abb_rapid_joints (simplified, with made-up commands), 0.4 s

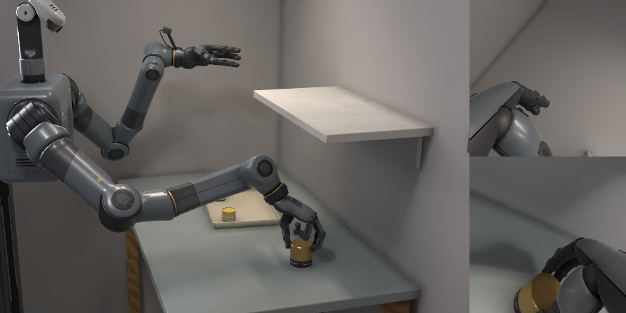R joints 41 32 -29 75 20 -71 47, 728 -274 54, 2 0 -100, 95 -31 2, 47, tips 13 16 123, 26 79 124, 6 79 124, -14 43 56. L joints 25 34 1 136 13 -72 112, 579 238 456, 76 -64 -11, -64 -76 -5, 96, tips 17 13 122, 29 -106 124, 6 -107 125, -18 -107 121. Torso joints 589. Camera 402 -1861 754, 9 96 -28, 100 -10 0
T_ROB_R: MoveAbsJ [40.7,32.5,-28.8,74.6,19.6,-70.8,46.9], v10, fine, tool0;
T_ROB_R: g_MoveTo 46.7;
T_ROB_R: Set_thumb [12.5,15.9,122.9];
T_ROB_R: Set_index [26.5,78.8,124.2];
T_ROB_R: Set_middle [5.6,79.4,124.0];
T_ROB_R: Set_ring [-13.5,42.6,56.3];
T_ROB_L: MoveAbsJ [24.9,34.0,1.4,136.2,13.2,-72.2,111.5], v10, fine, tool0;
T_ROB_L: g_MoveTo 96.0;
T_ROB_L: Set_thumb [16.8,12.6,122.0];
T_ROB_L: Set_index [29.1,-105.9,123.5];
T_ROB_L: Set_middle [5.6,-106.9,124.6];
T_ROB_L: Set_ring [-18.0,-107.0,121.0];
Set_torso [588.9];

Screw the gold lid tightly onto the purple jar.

T_ROB_R: MoveAbsJ [49.2,20.2,-29.7,54.5,3.6,-86.7,82.8], v300, fine, tool0;
T_ROB_R: g_MoveTo 31.6;
T_ROB_R: Set_thumb [23.8,70.9,97.3];
T_ROB_R: Set_index [23.5,47.6,115.5];
T_ROB_R: Set_middle [5.6,49.1,113.3];
T_ROB_R: Set_ring [-13.4,42.6,56.2];
T_ROB_L: MoveAbsJ [25.0,34.1,1.4,136.2,13.2,-72.3,111.6], v10, fine, tool0;
Set_torso [587.7];
